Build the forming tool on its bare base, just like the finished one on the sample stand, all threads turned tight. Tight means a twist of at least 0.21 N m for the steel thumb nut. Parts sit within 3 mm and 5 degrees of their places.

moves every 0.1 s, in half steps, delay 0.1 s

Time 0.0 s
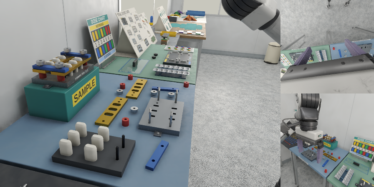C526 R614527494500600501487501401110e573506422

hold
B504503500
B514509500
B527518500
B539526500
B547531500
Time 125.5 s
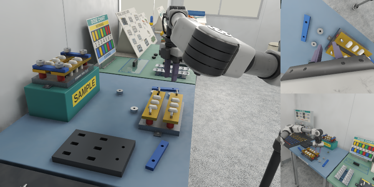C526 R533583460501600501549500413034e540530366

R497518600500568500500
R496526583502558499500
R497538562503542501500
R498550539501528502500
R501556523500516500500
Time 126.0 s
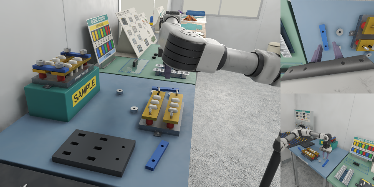C526 R532590481500600501500501400034e530536389

R501550510
R501536502
R500520500
hold
R500502500
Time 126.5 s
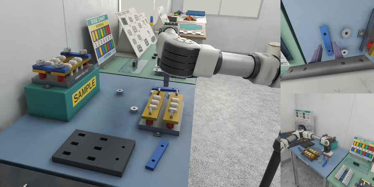C526 R532600483500600500496500400034e529542393

hold
hold
R500514500
R500526500
R500530500
R500524500500500500466
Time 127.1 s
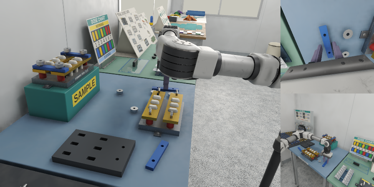C526 R532603483500600501496501400034e528543393

R500514500
R500506500
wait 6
R499502498
hold
hold
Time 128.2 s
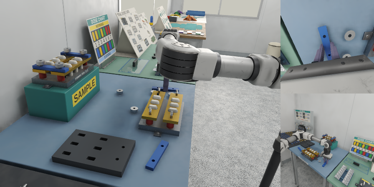C526 R532606483500600501496501400021e528545393

hold
R499488498
R499474490
R498458467500504500500
R497450440500508500500
R497448419500512500500
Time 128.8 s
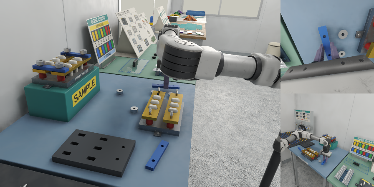C526 R531600479500600501494501400021e529542389

R496448411500512500500e529488413
R496448409500512500500
R496450411499512498500
R495456420499510498500
R495464432498508501500
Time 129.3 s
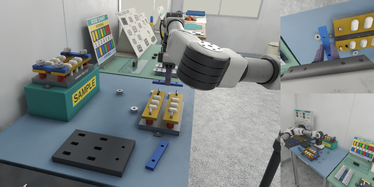C526 R531586456500600501483501401021e537538367

R499478450498506501500
R500492468500506500500
R499506484
R498514494
R500512500
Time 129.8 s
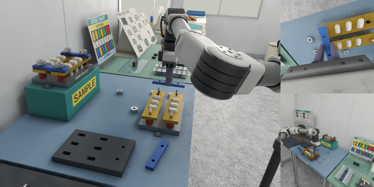C526 R530583446500600501479501402021e543538357

R501506502
hold
hold
R500506500
R502512499499500498500
R502518499
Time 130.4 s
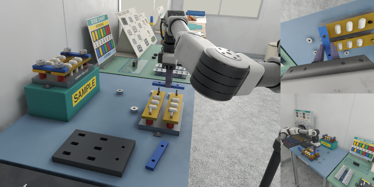C526 R530585446500600501479501402021e543539357

R500518500
R498520501
R498518501
R500512500
R501504497
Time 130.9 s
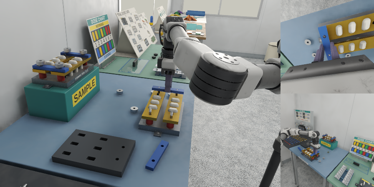C526 R530590446501600501479501402021e543541357

hold
R503500501
hold
R501500502
R498500501500500500500
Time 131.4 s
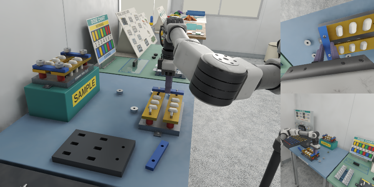C526 R530591446501600500479501402021e543542357

hold
R499500498
hold
R502502499
R501504502
hold
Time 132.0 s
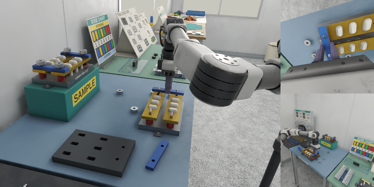C526 R530591446501600501479501402021e543542356

hold
hold
R500504500
R500508500
R500510500
R500508500500500500513
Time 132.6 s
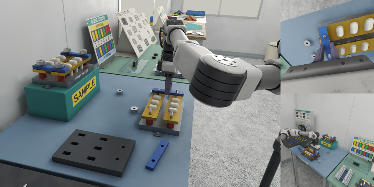C526 R530592446501600500479501402021e543542357

hold
hold
hold
hold
hold
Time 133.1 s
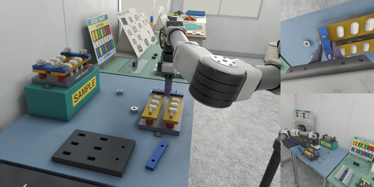C526 R530593446501600500479501402034e543543356

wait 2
R499484498
R498466494500498500500
R496450474500486500500
R492446448500472500500
R487466420500456500500
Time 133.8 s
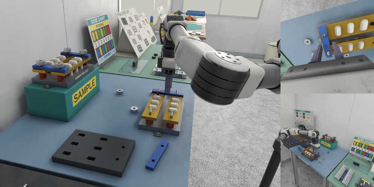C526 R530587444501600501482501402034e544540355

R484492400498446501500
R481508389498440501500
R481510389500440500500
R483510388500440500500
R483510388498440501500
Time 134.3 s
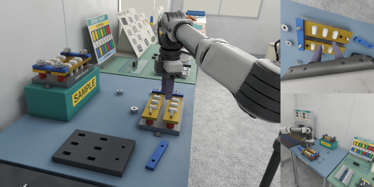C526 R525584419500600501529501404034e562539336

R483510388498440501500
R481510390500440500500
R481510390500440500500
R483512394498442501500
R486522410498452501500
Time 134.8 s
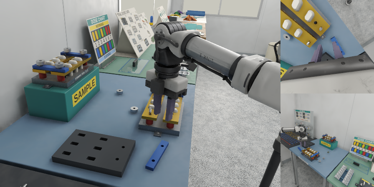C526 R521586390500600501575501434034e583541324

R489534432500462500500
R492546456500476500500
R495554477498488501500
R498546492498496501500
R500530500
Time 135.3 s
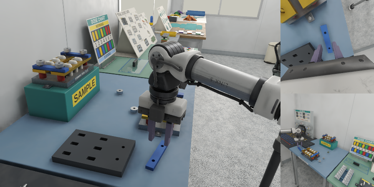C526 R518596373500600500591501459034e592545320

R501514502500500500500
hold
R500500500
hold
R500502500
R500514500
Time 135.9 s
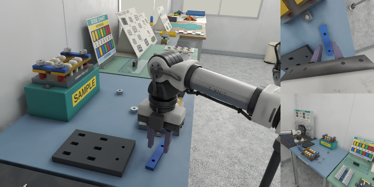C526 R518600373500600500592501460034e592547320

R500526500
R500528500
R500522500500500500466
R500514500
R500506500
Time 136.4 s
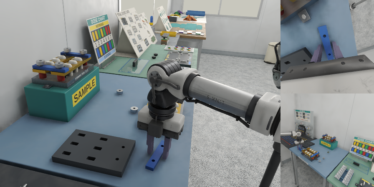C526 R518606373500600500592500460034e592549320

R500502500
hold
hold
hold
hold
R501484502
